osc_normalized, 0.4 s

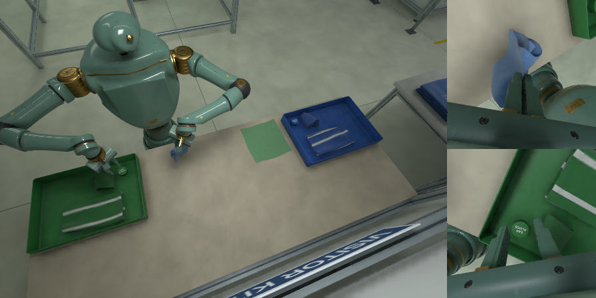R 397 -212 192, 10 9 -99, 64 -77 0, 36. L 373 102 204, -16 -29 -94, -61 -72 32, 3. Base. Camera 887 121 1094, -42 19 -89, 33 94 4

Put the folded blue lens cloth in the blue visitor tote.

[0.000, 0.000, 0.000, 0.000, 0.000, 0.000, 0.35, -0.008, 0.180, 0.047, -0.093, 0.061, 0.278, 0.94, 0.000, 0.000, 0.000]
